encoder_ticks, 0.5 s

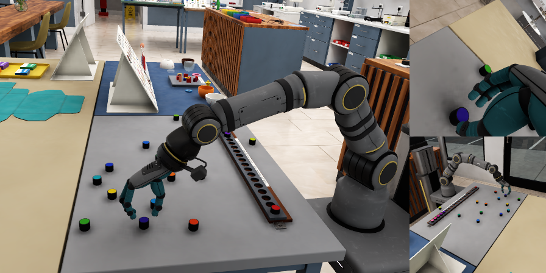R joints -14 31 -11 77 -4 36 16, 634 58 839, 0 0 -100, 99 -11 0, 30, tips 12 18 105, 20 60 105, 5 61 105. Torso joints 362. Base. Camera 700 678 1280, -26 -88 -40, -97 25 7
1886,2406,1928,2923,2004,2453,2224,30,12,18,105,20,60,105,5,61,105,362,0,0,2048

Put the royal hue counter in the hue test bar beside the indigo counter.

1887,2418,1927,2946,2003,2419,2228,18,12,24,105,20,53,105,5,54,105,362,0,0,2048
